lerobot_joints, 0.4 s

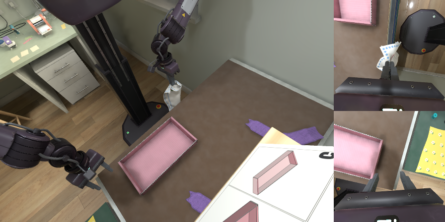R joints 47 71 -93 98 -32 -22 84, 406 -367 146, 26 0 -97, 34 -94 9, 61. L joints 43 46 -101 115 -48 -55 51, 265 132 145, 17 0 -98, -98 -1 -17, 2. Torso joints 936. Base. Camera 696 -196 736, -46 28 -84, 68 72 -14
{"right_j1.pos": 47.3, "right_j2.pos": 71.2, "right_j3.pos": -93.0, "right_j4.pos": 97.7, "right_j5.pos": -31.9, "right_j6.pos": -22.3, "right_j7.pos": 84.1, "right_grip.pos": 55, "left_j1.pos": 43.2, "left_j2.pos": 46.0, "left_j3.pos": -100.8, "left_j4.pos": 114.8, "left_j5.pos": -47.7, "left_j6.pos": -55.1, "left_j7.pos": 50.8, "left_grip.pos": 2, "t1.pos": 935.9, "forward.pos": 0.0, "left.pos": 0.0, "turn_left.pos": 0.0}

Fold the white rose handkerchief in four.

{"right_j1.pos": 47.3, "right_j2.pos": 71.2, "right_j3.pos": -93.0, "right_j4.pos": 97.7, "right_j5.pos": -31.9, "right_j6.pos": -22.3, "right_j7.pos": 84.1, "right_grip.pos": 55, "left_j1.pos": 42.9, "left_j2.pos": 44.8, "left_j3.pos": -101.9, "left_j4.pos": 111.2, "left_j5.pos": -44.4, "left_j6.pos": -53.3, "left_j7.pos": 47.4, "left_grip.pos": 0, "t1.pos": 935.9, "forward.pos": 0.0, "left.pos": 0.1, "turn_left.pos": 0.0}
